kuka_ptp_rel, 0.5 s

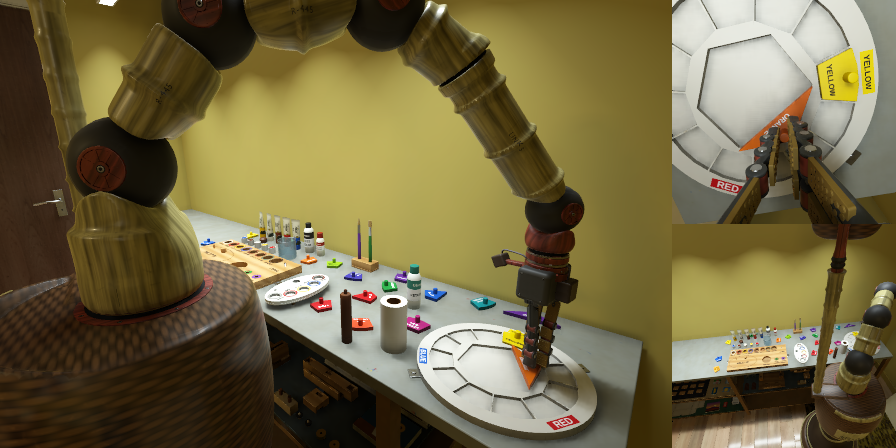R joints 27 37 37 67 0 39 61, 613 -300 46, -1 0 -100, 100 2 -1, 9. Torso joints 337. Base. Camera 18 -541 446, 54 80 -25, 82 -56 -3

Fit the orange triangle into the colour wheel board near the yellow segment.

PTP_REL {A1 0.02, A2 0.73, A3 0.07, A4 -0.39, A5 0.00, A6 -0.41, A7 -0.02}
GRIP(0.3)
